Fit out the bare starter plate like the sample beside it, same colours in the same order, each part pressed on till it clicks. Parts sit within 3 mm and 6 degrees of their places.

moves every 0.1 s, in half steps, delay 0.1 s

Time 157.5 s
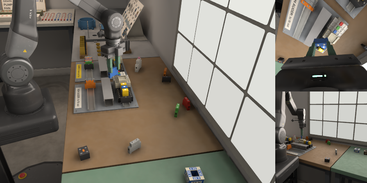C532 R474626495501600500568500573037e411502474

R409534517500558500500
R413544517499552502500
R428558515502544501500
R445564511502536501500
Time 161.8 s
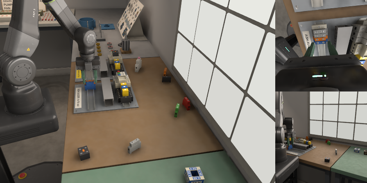C532 R446645502500600500598500520045e410504486

R572454531497476501500
R588468539497472501500
R595480543498468499523
R597488544498468499500
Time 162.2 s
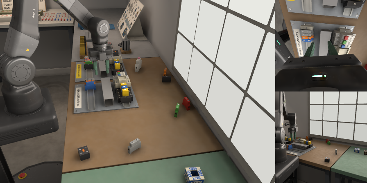C532 R463637509500600499592500538045e411504484

R597494544499468497500
R597498544499468497500
R598500542497468496500
R597502544499468497500
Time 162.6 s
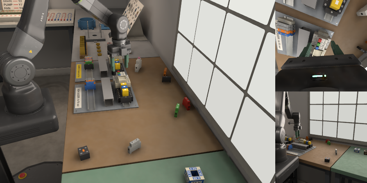C532 R485636519501600497580500560068e423510491

R595504543499468497500
R596506541499468497500
R595508543499468497500
R595508543499468497500
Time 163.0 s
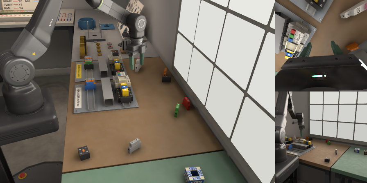C532 R506637529503600497562500578068e436520498

R595512543499470497500
R595514543500470496500
R593518542500468496500
R590520540499470497500
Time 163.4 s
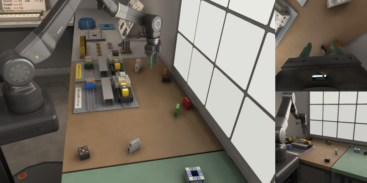C532 R531641540506600497539501592068e453539507

R574522535501476498500
R551524523501484498500
R526516511501490498500
R509506504
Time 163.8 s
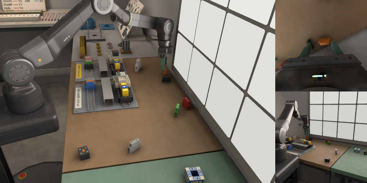C532 R543646546507600497526501597068e460551511

hold
R498498499501500498500
hold
hold
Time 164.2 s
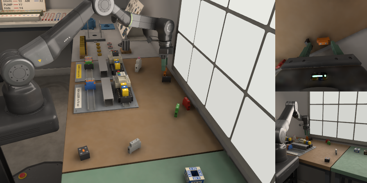C532 R543646546507600498525500597068e461553511

hold
hold
R496496498
hold
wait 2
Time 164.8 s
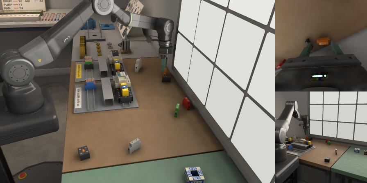C532 R543645546508600498525500597068e460552511

R499518497
R499534497
R498532499
R498518499
